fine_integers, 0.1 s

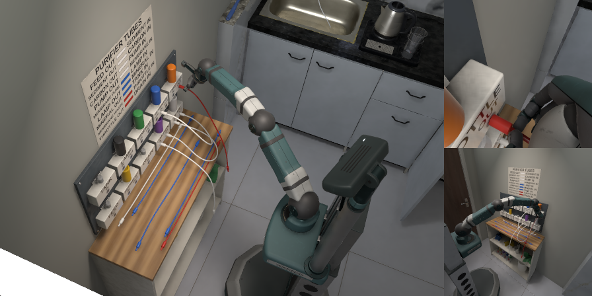R 721 -361 1080, 44 39 -81, 6 -91 -41, 0, tips 18 38 106, 19 53 107, 6 45 64. Base. Camera 115 889 2517, 18 -57 -80, -92 -38 6
72093,-36054,108049,-26406,579,-6337,0,1807,3797,10610,1899,5300,10743,636,4478,6368,0,0,0

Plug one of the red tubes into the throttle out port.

71771,-36490,108735,-26426,679,-6309,255,1807,3197,10610,1799,6200,10743,636,4378,6968,39,0,15
